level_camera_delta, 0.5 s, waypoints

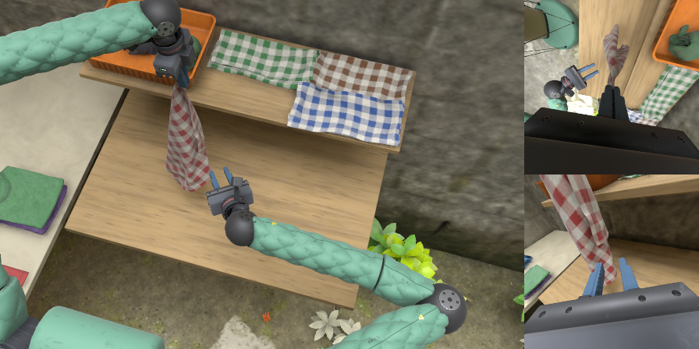R -105 1425 746, -32 34 88, 94 1 34, 27. L -175 1142 843, 13 99 -4, 28 1 96, 2. Base. Camera 1705, 0 89 46, 100 -1 0

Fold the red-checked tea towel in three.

R500500499501500499500 L501500499500500500499 B500500500
